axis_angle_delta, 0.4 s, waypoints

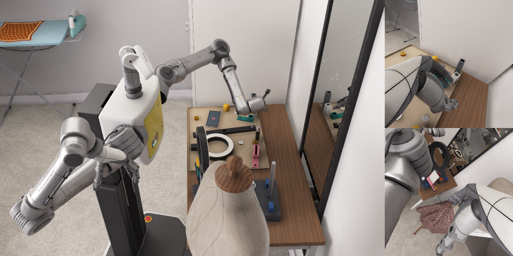R 129 -426 571, -3 -23 -97, 76 63 -17, 104, tips 9 -10 133, 25 112 135, 7 113 135, -11 113 131. L 534 536 177, 49 50 -71, 81 -56 17, 42, tips 14 -21 134, 26 -80 136, 7 -80 136, -11 -43 71. Base. Camera 588 -1190 1515, -19 73 -65, 98 22 -4

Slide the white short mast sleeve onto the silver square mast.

right thumb: 0.0 0.0 0.0; index: 0.0 0.0 0.0; middle: 0.0 0.0 0.0; ring: 0.0 0.0 0.0
left position: -2.3 5.8 -2.8; rotation: -0.02 0.33 0.94 17.8; gripper: 4.2; thumb: 0.0 0.0 0.0; ring: 0.0 -0.1 -0.1
base: 0.0 0.0 0.0
